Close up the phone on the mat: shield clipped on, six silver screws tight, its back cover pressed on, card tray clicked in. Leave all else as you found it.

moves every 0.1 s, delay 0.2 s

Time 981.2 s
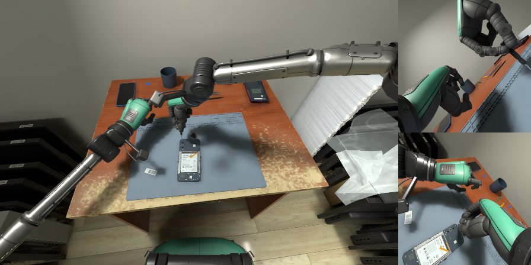C552 R486599332500598479443517580000t516537624i521550622m504548619r491533567l481534562e577522295 L463605355525564573463576446010t517471607i518435608m507456574r490459565l479460559e403586234 E500544

R500500500500509500500
R500500500500514500500
R501500500500517500500e495495501
R501500500500518500500
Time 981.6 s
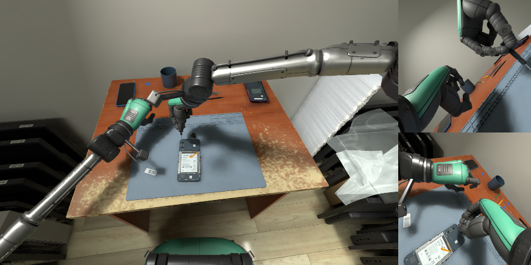C552 R486599332498598479452517586000t516537624i521550622m504548619r491533567l481534562e577522296 L463605355525564573463576446010t517471607i518435608m507456574r490459565l479460559e403586234 E500544

R501500500500518500500
R500500500500518500500
R500500500500518500500
R500500500500518500500
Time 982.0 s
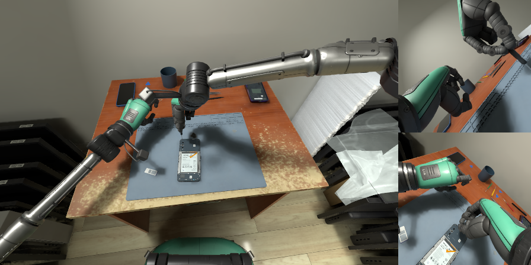C552 R487599332493598480475517595000t516537624i521550622m504548619r491533567l481534562e574520296 L463605355525564573463576446010t517471607i518435608m507456574r490459565l479460559e403586234 E500544

R501500500500518499500e490497502
R501500499500518499500
R501500500500519500500
R500500500499519500500
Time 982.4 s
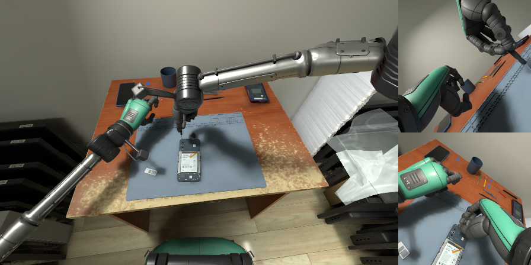C552 R487599332488598483503517598000t516537624i521550622m504548619r491533567l481534562e571520297 L463605355525564573463576446010t517471607i518435608m507456574r490459565l479460559e403586234 E500544

R500500500499518500500
R501500499500518500500
R501500499500518500500e489498501
R500500499500518499500
